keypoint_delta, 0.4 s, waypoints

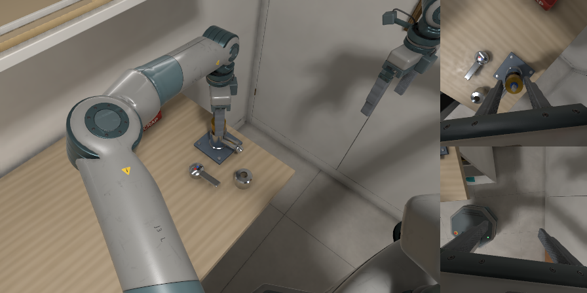R 441 568 573, 0 100 0, 82 0 57, 128. L 6 666 569, 0 100 0, -9 0 100, 54. Base. Camera 771, 1 81 59, 100 -2 0

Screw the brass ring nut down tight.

R500500500 L500500500504499449495499551 B500500500
